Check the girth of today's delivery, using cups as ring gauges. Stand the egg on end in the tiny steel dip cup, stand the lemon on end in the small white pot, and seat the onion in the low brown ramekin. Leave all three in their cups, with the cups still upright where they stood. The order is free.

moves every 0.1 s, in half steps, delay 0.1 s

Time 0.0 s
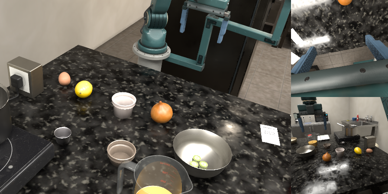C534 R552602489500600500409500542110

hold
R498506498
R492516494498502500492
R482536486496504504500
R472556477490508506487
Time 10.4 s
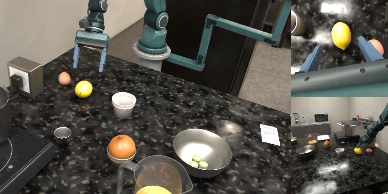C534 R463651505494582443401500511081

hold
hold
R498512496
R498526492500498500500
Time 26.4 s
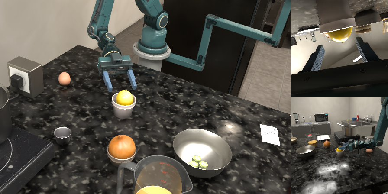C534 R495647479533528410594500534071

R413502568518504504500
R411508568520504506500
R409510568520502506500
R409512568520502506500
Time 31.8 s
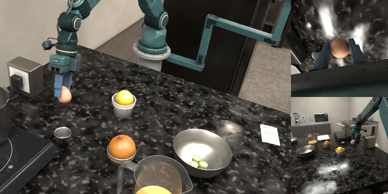C534 R448656469493595470530531590042

R509492448514476526500
R509490448513474528500
R509490448513474528500
R507490446513474528500
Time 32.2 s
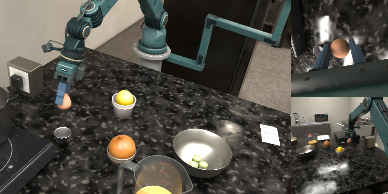C534 R450654458479595476507526596042

R507492446513474528500
R507494448513476528500
R507494446513474528500
R507494446515474528500
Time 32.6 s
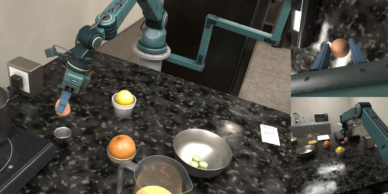C534 R452652447465592480486516598042

R507496448514476526500
R507500452512480524500
R507504460510484518500
R504510474506490510500
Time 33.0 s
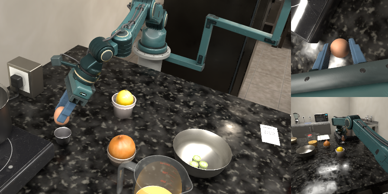C534 R453651437452586482469503595042

R502512486
R500506494500498502500
hold
R500500500
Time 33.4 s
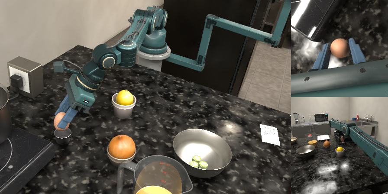C534 R454653435450585482465500594042

hold
hold
hold
R500506500
R500514500
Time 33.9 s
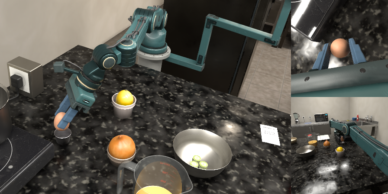C534 R454653435450585481465500594042

R500522500
R502526500
R502524500
R500520500
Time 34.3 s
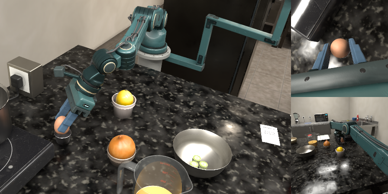C534 R454657435450585481465500594042

R500514500
R500510500500500500515
R500504500
hold
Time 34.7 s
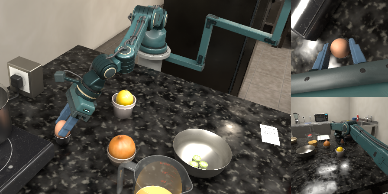C534 R454661435450585481465500594042

hold
hold
hold
R500496500
R502488500500500500531
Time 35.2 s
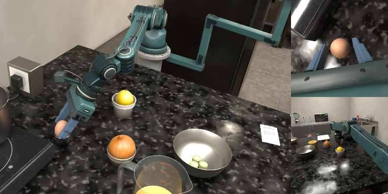C534 R454661435450585481465500594057

R506466502
R510446506500500500540
R516434520500500500540
R517436532500500500540
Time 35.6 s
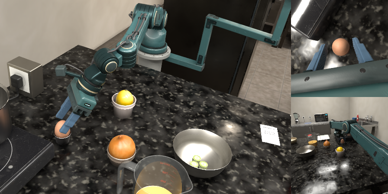C534 R455655435450585481465500594067

R517442542500500500522
R517452542
R513464534
R510476520
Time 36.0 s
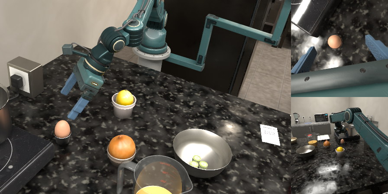C534 R459643443450585481465500594110

R504488510
hold
hold
hold
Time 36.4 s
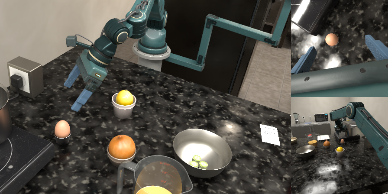C534 R460639446450585481465500594110

hold
hold
hold
hold
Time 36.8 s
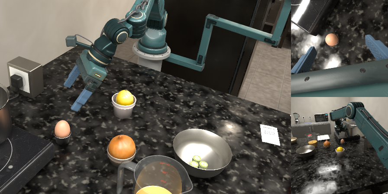C534 R460640446450585481465500594110

hold
hold
hold
hold
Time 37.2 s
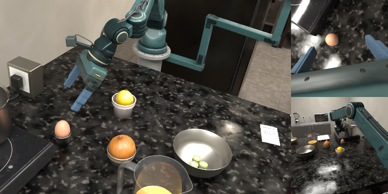C534 R460640446450585481465500594110

done
